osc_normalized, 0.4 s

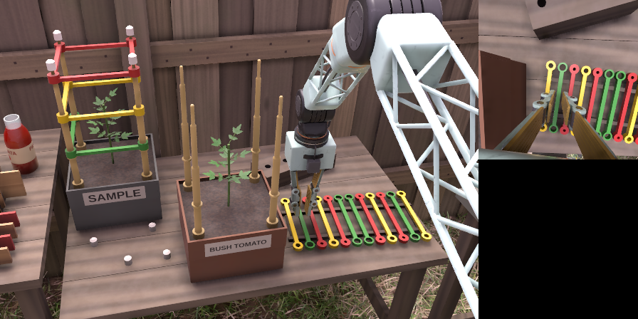R 452 -868 65, 0 0 -100, -90 -43 0, 21. Base. Camera 289 210 1000, 26 -77 -58, -95 -33 1

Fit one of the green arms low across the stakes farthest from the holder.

[-0.009, 0.008, -0.149, 0.002, 0.000, -0.014, 0.77, 0.000, 0.000, 0.000]
